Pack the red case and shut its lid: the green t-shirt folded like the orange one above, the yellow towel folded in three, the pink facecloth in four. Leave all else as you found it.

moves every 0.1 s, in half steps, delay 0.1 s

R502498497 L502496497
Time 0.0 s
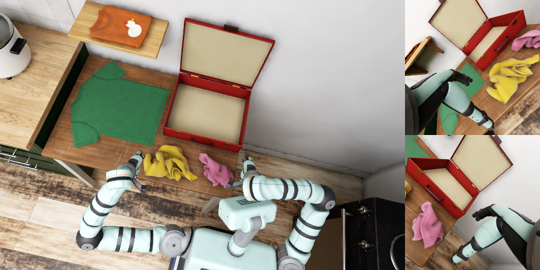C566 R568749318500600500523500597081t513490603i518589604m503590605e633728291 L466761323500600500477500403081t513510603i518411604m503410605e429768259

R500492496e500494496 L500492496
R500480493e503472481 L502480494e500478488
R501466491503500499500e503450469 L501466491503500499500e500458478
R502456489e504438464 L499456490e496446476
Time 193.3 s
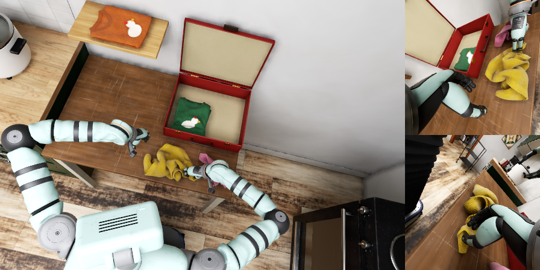C566 R523807327500600500405499532015t513528603i518554605m503557605e595745271 L465766350486598485433480429044t513489605i517432605m503432606e383705326

R501500498t501514494i500489496m500494499
Rt501511496i500490497
Rt501515493i500487495m500494499
R499500497
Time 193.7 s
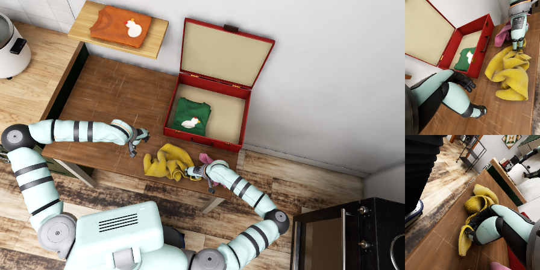C566 R523807327500600500405500532000t515537601i517549604m503551603e595745271 L465766350486598485433480429044t513489605i517432605m503432606e383705326

Rt501517492i499485494m501493499
Ri499484493m501494498
Rt502518491m501493498
Ri500483493
hold
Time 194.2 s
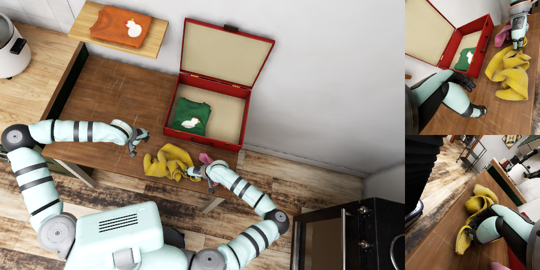C566 R523807327500600500405500531000t514538601i516549604m504549603e595745271 L465766350486598485433480429044t513489605i517432605m503432606e383705326

Rt503519490m500493498
Ri503483493
hold
Rt503520489m500493497
Rt503521489i503483492
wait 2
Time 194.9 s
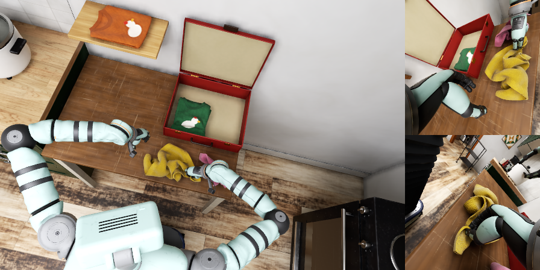C566 R523807327500600500405500531000t514537601i515547604m503548603e595745271 L465766350486598485433480429044t513489605i517432605m503432606e383705326

Ri501482492m501493497
Rt502521489
hold
Rm500492497
Ri499482491
R498494499498502499500t501522488 L490492501501504498500
R492474505498504499500 L464482508505514496500
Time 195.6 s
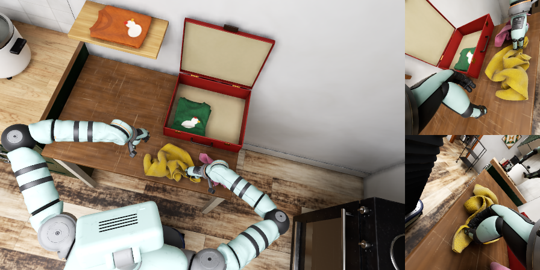C566 R523806327500600500405500532000t516538602i518547605m503547604e595744272 L464765350486598485432480430044t513489605i517432605m503432606e382705326

R485458509501506498500 L443476516506520494500
R480448509501508498500i498481491 L434474518504522493500
R479446510500510500500 L437474517505524492500
R481446512500508500500 L444476514507524493500
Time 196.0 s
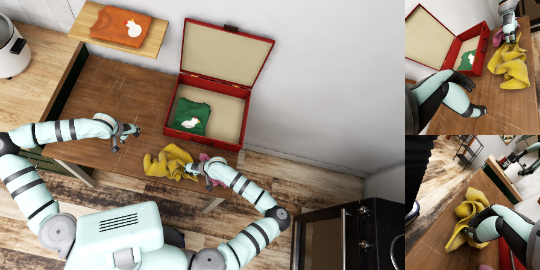C566 R520798329501600500407501537000t516538602i518547605m503546604e595740274 L453761354489599491421486440044t513489605i517432605m503432606e372706319

R481444512501508503500m501493497 L448478514506522494500t500501500i500499500m500499500
R480442513503510507500t501522488 L451478514504518493500
R479442515505512508500 L451478514503516492500
R477442514505512508500 L449478513503514492500t500501500i500499500m500499500
